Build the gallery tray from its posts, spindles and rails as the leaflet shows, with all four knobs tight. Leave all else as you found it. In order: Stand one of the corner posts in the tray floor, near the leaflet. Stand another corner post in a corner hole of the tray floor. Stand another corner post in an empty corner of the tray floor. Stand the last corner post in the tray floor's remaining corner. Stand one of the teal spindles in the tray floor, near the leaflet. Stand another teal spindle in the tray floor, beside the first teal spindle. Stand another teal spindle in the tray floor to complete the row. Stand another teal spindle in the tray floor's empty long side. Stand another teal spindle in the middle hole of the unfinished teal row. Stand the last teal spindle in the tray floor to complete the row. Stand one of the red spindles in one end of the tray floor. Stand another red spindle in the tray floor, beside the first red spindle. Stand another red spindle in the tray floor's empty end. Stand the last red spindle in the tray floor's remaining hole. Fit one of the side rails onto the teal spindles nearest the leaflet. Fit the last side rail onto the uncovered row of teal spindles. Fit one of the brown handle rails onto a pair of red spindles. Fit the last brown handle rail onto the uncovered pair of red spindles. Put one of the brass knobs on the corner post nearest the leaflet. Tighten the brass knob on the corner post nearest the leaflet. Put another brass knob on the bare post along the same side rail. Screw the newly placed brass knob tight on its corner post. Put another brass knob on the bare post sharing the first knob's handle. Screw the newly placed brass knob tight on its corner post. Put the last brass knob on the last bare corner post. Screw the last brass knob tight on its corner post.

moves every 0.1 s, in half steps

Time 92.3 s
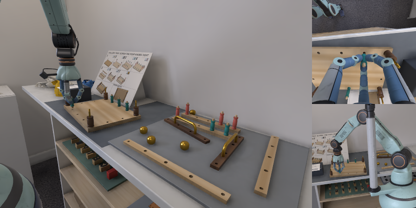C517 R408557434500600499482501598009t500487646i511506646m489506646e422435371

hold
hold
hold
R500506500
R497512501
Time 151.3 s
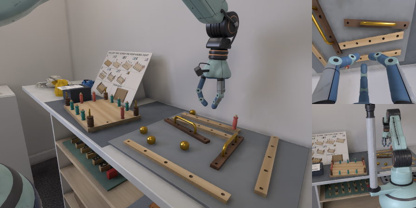C517 R548545399499600499488500599025t500480646i518510647m482510647e486448351

R594506485501494498500
R580510488500496500500
R556516493498496499500
R531522496
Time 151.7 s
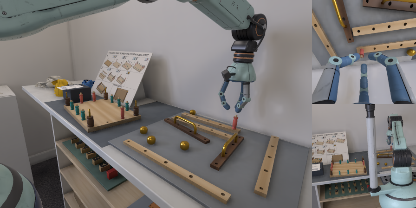C517 R568547395498600499483501599025t500480646i518510647m482510647e497464351

R513518498
R504508500501500498500
hold
hold
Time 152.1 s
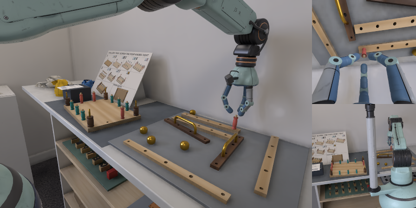C517 R570550395499600499483501598025t500480646i518510647m482510647e498467351

hold
hold
R500512500
R500526500
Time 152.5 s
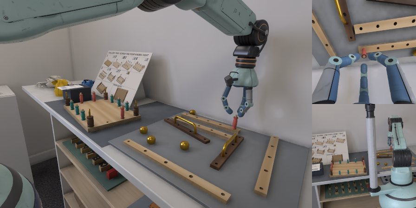C517 R570552395499600499483501598025t500480646i518510647m482510647e498467351

R500536500
R500534500
R500526500
R500518500
